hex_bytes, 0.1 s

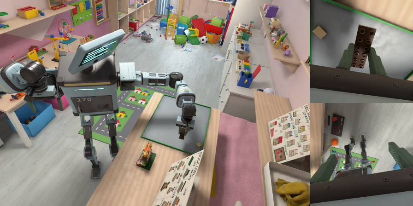R -468 656 674, 0 100 0, -98 0 -19, 110. L 261 961 830, 0 100 1, -97 0 24, 31. Base. Camera 1081, 5 65 76, 100 -8 0

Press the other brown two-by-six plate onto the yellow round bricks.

8008008008008008000008C58B178B80F803816FD0800800800
